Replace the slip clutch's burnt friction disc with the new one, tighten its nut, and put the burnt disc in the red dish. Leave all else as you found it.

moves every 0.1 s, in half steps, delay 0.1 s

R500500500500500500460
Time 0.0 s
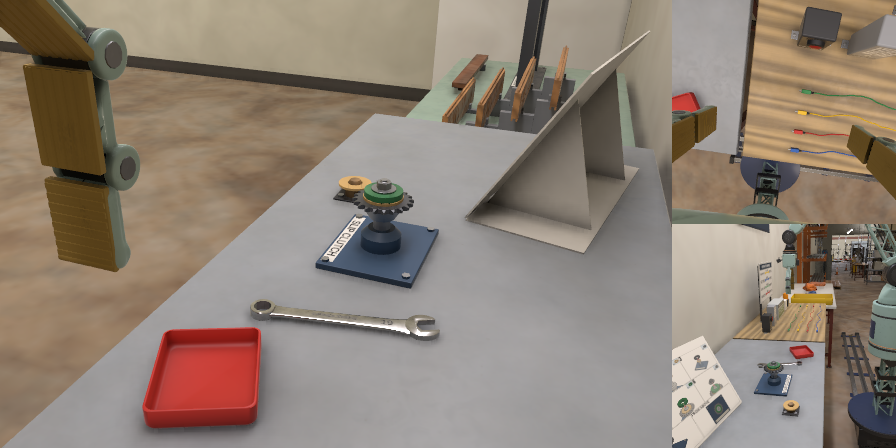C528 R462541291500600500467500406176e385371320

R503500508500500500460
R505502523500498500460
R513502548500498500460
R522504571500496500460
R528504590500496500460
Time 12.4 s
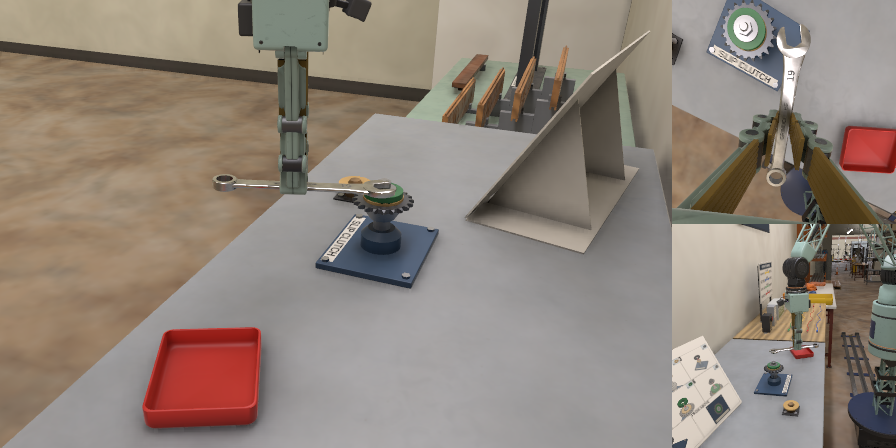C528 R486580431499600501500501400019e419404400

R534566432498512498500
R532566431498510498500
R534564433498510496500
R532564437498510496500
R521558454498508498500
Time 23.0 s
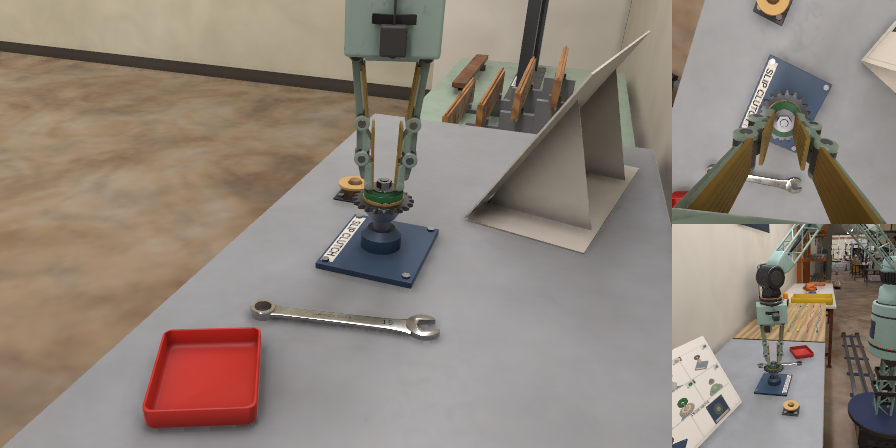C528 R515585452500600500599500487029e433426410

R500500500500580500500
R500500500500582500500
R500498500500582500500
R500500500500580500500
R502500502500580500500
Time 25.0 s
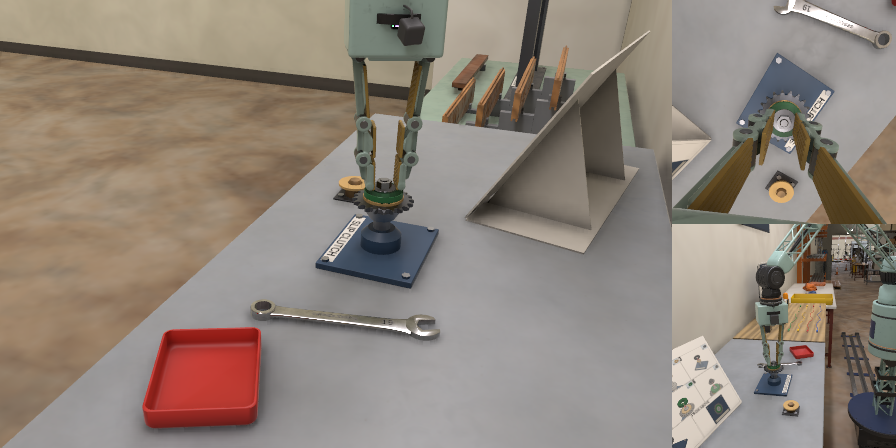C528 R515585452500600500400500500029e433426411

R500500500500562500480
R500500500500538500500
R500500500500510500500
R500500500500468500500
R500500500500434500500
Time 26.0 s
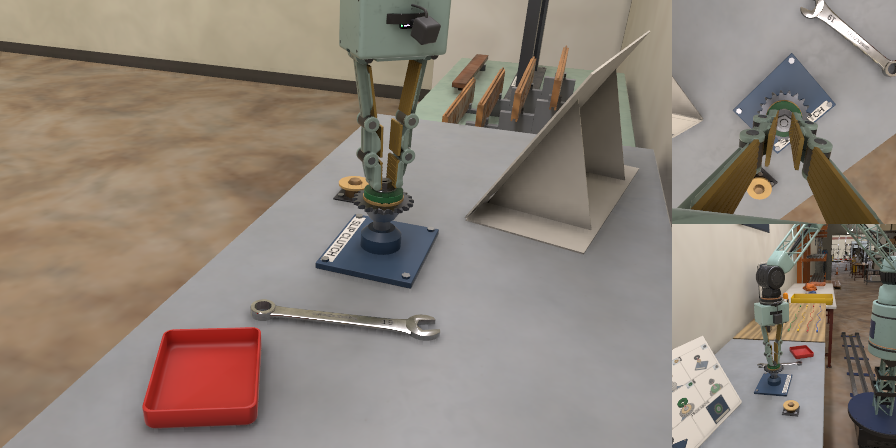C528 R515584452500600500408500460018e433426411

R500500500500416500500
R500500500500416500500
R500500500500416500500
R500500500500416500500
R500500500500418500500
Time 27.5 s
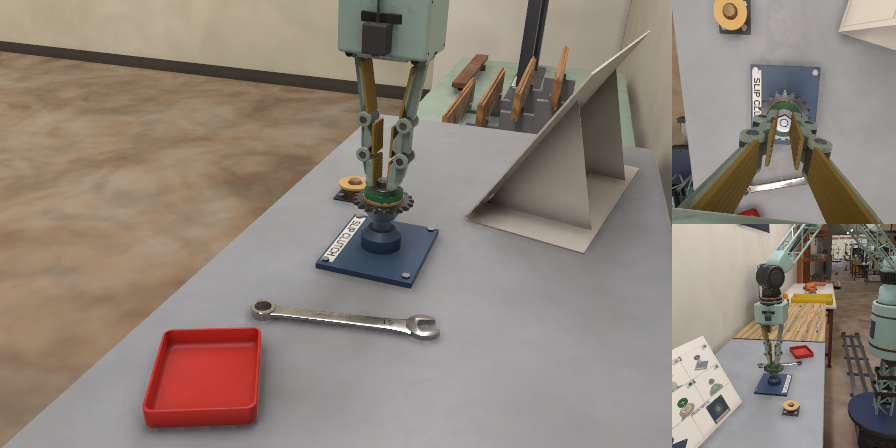C528 R515584452500600500593500463018e433426410

R500500500500416498500
R500500500502416498500
R500500502500416500500
R500500500498416500500
R500500500500416500500
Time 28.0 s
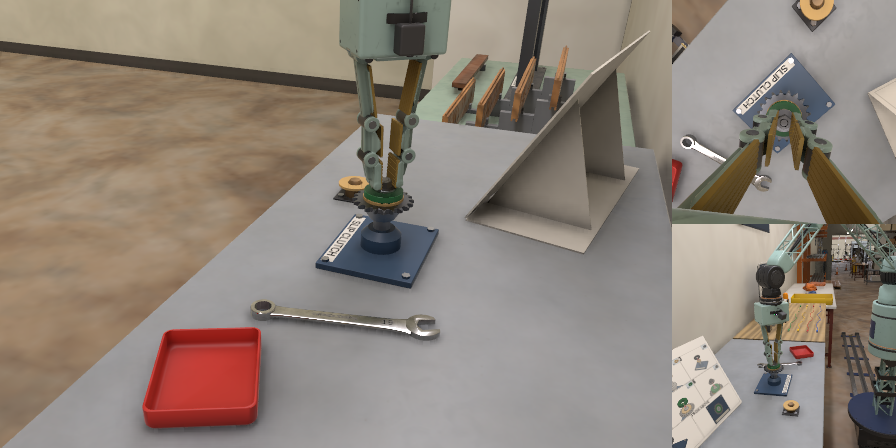C528 R515584452500600500592500539018e433426410

R500500500500416500500
R500500500500416500500
R500500502500418500500
R500500500500418500500
R500500500500418500500
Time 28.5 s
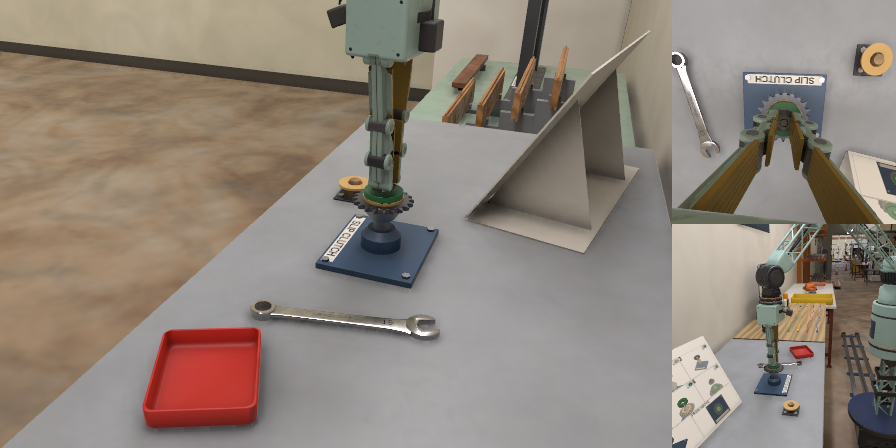C528 R516584452500600500538500593018e433426410

R500500500500426500500
R500500500500440500500
R500500500500464500500
hold
hold
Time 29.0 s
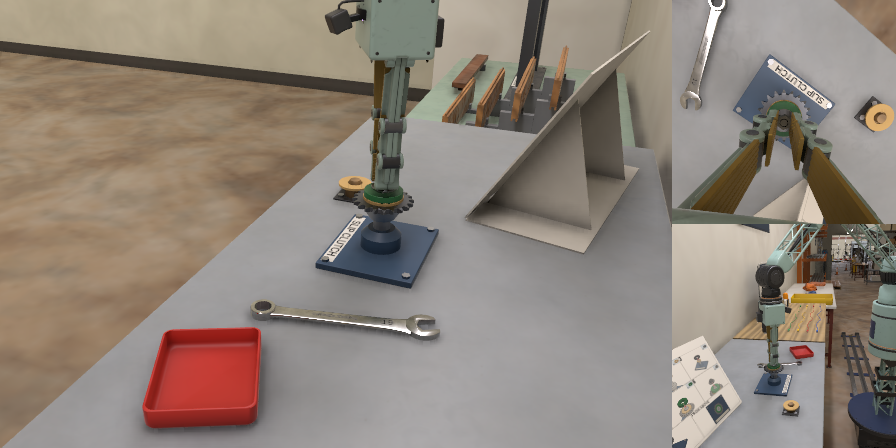C528 R516584452500600500486500599018e433426410

hold
R500500500500502500511
R500500500500510500500
R500500500500536500500
R500500500500564500500
R500500500500578500500
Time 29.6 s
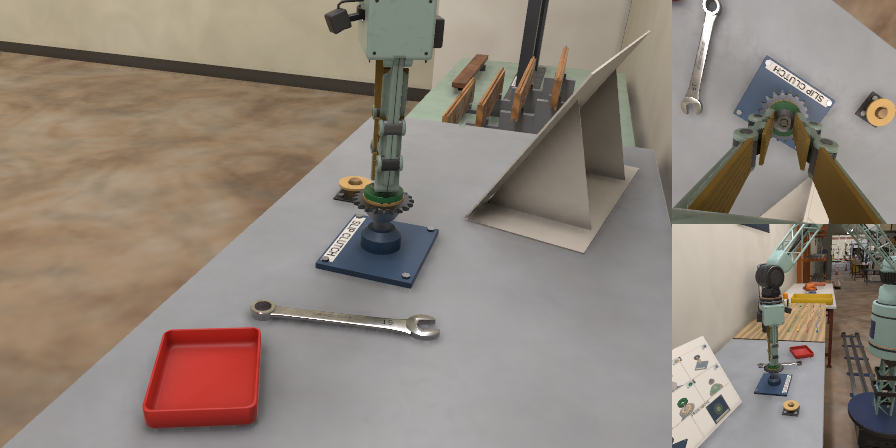C528 R516584452500600500504500600029e433426410

R500500500500582500500
R500500500500582500500
R500500500500582500500
R500500500500580500500
R500500500500580500500
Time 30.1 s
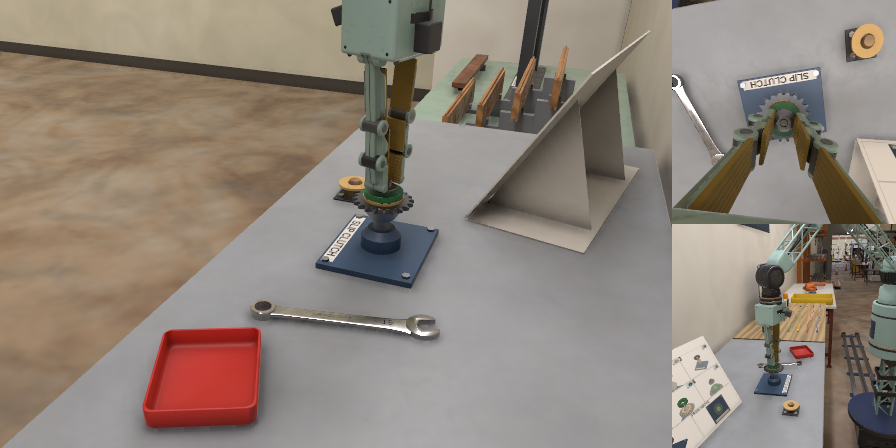C528 R516584452500600500567500574029e433426410

R500500500500580500500
R500500500500580500500
R500500500500580500500
R500500500500580500500
R500500500500580500500
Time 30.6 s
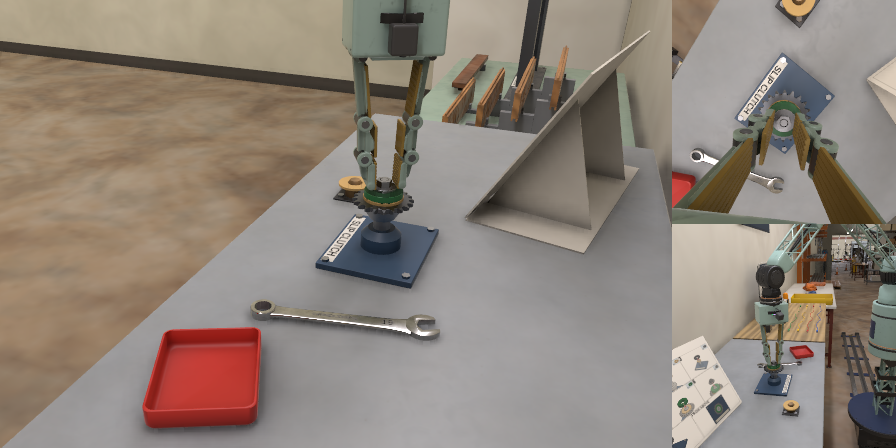C528 R515584452500600500600500509029e433426410

R500500500500580500500
R500500502500580500500
R500500502500580500500
R500500500500580500500
R500500498500582500500
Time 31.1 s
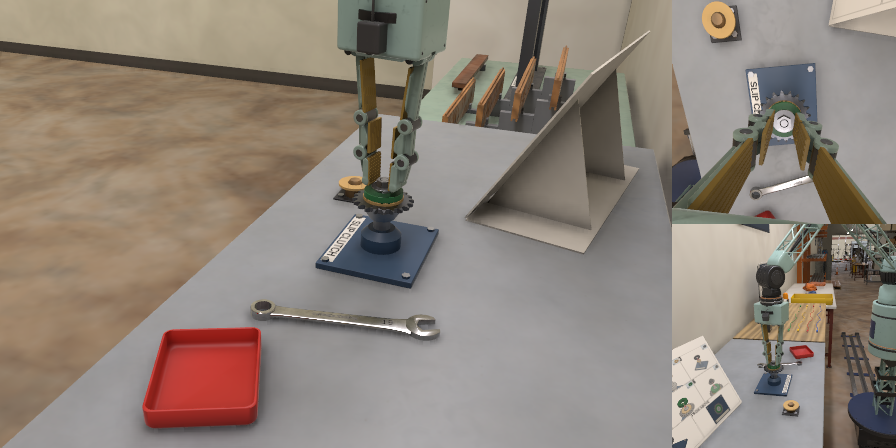C528 R515584452500600500574500433029e433426411

R500498500500580500500
R500500500500580500500
R500500500500580500500
R500500500502580500500
R500500500502580500500
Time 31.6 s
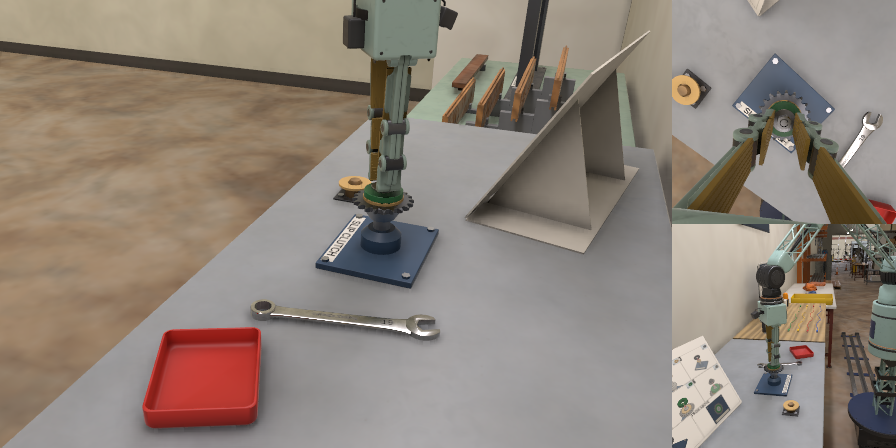C528 R515584452500600500515500401029e433426411

R500500500500580500500
R500500500500580500500
R500500500500580500500
R500500500500580500500
R500500500500582500500
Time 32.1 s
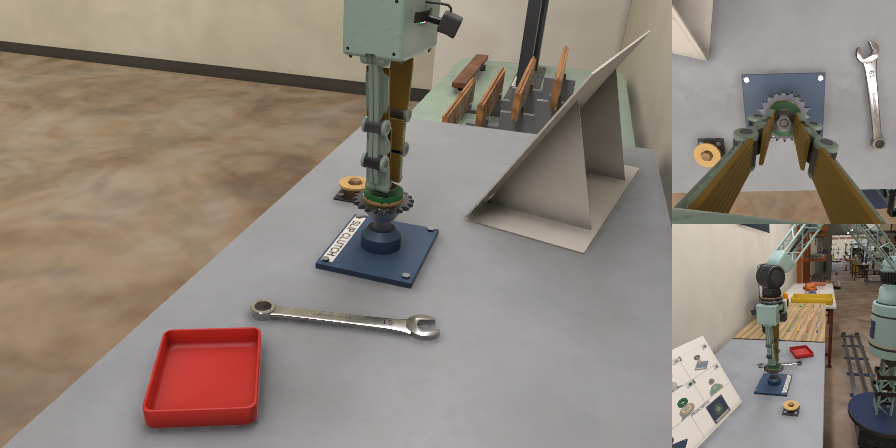C528 R515584452500600500444500417029e433426410

R500500500500582500500
R500500500500580500500
R500500500500578500500
R500500500500580500500
R500500500500580500500
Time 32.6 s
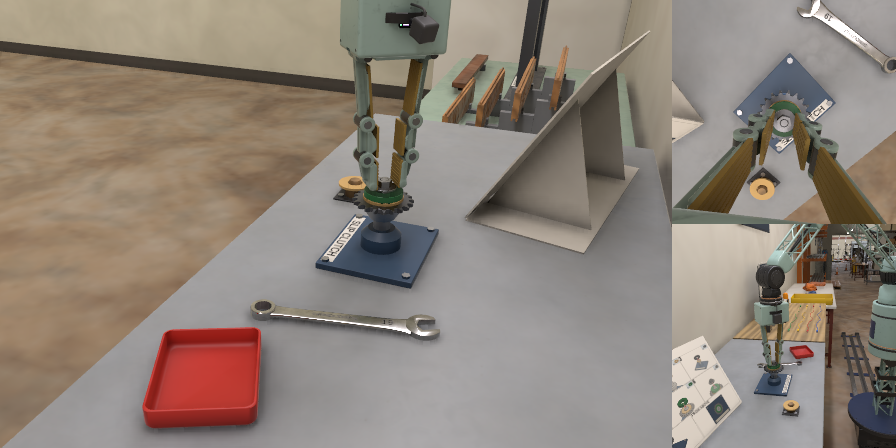C528 R515584452500600500402500478029e433426411

R500500500500572500500
R500500500500562500480
R500500500500538500500
R500500500500510500500
R500500500500470500500
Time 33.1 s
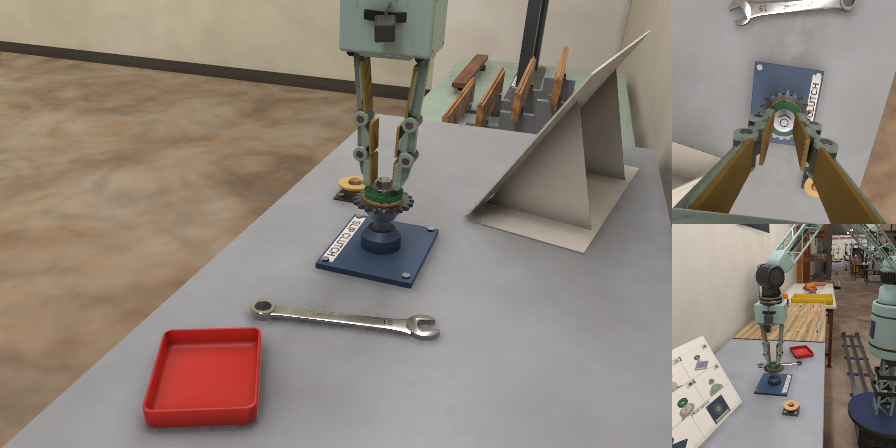C528 R516584452500600500407500537019e433426411

R500500500500434500500
R500500500500416500500
R500498500500414500500
R500498500500416500500
R500498500500416500500
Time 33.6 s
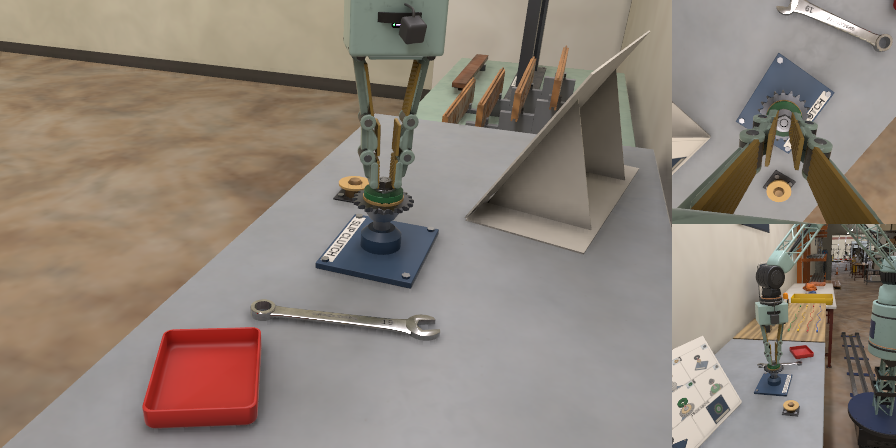C528 R515584452500600500403500475018e433426411

R500500500500416500500
R500500500500416500500
R500500500500416500500
R500500500500416500500
R500500500500416500500
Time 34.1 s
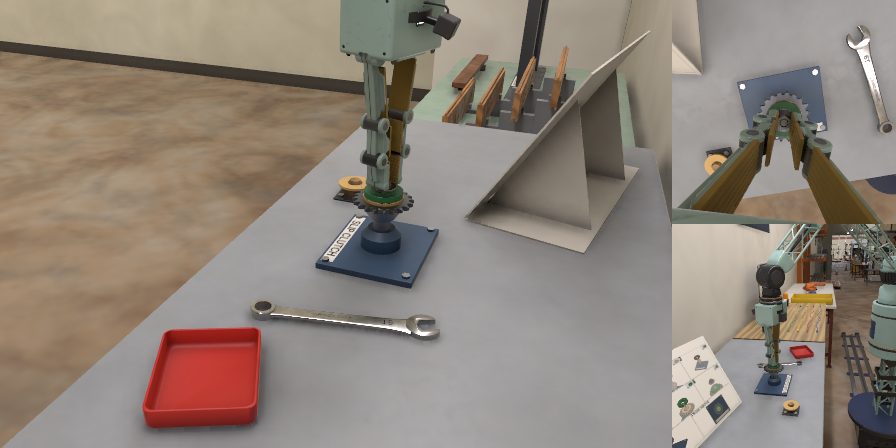C528 R515584452500600500443500418018e433426410

R500500500500418500500
R500500500500416500500
R500500500500416500500
R500500500500416500500
R502500500500418500500
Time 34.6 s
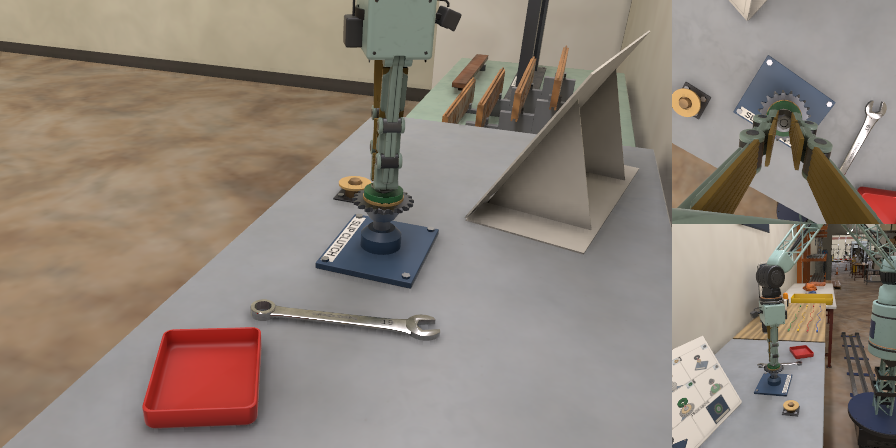C528 R515584452500600500525500403018e433426410

R500500500500416500500
R500500500500416500500
R500498500500416500500
R500498500500416500500
R500498500500416500500
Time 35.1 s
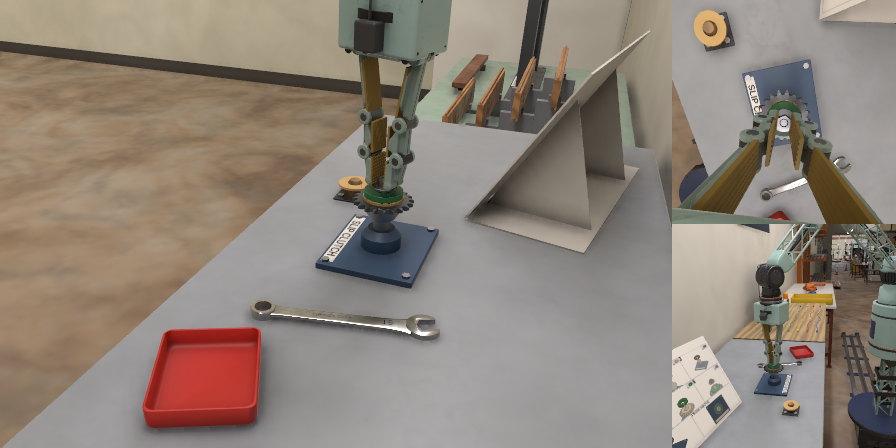C528 R515584452500600500586500449018e433426410

R500498502500416500500
R500500502500416500500
R500500500500416498500
R500500500500418500500
R500500500500416500500
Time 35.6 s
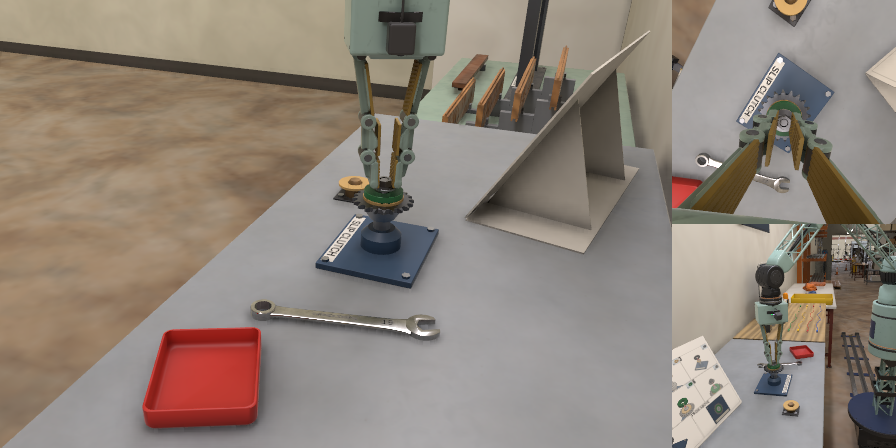C528 R515584452500600500597500524018e433426410

R500500502500416500500
R500500500500416498500
R500500500500416500500
R500500500500416500500
R500498500500416500500
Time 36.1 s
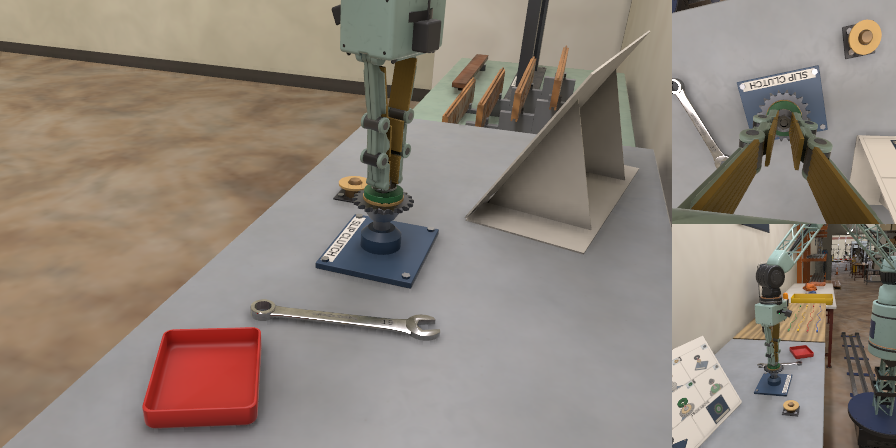C528 R516584452500600500558500581018e433426410

R500498500500418500500
R500498500500428500500
R500498500500440500500
R500500500500464500500
hold
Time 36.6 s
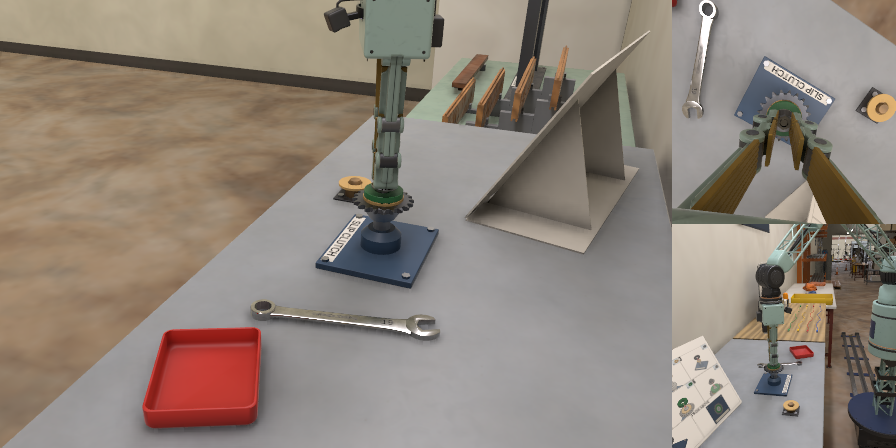C528 R516584452500600500492500600018e433426410

hold
hold
R500500500500502500511
R500500500500510500500
R500500500500538500500
